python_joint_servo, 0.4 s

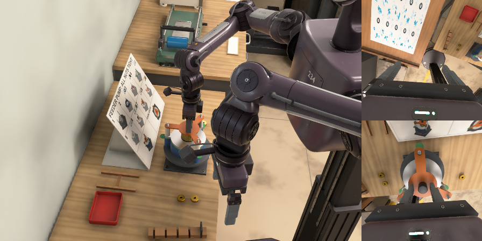R joints 40 70 -63 108 -75 -21 -43, 372 -324 182, -1 0 -100, -26 -97 0, 42. L joints 161 48 -142 112 -84 40 135, 415 297 541, 0 0 -100, 0 -100 0, 110. Torso joints 924. Base. Camera 611 836 1245, -13 -74 -66, -99 14 4
right.servo_j([0.701, 1.214, -1.098, 1.894, -1.312, -0.366, -0.747])
right.gripper.move(0.042)
left.servo_j([2.812, 0.846, -2.482, 1.962, -1.472, 0.704, 2.360])
left.gripper.move(0.110)
torso.move(0.924)
base.move(0.000, 0.000, 0.000)

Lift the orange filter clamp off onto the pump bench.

right.servo_j([0.697, 1.222, -1.097, 1.899, -1.302, -0.364, -0.751])
right.gripper.move(0.000)
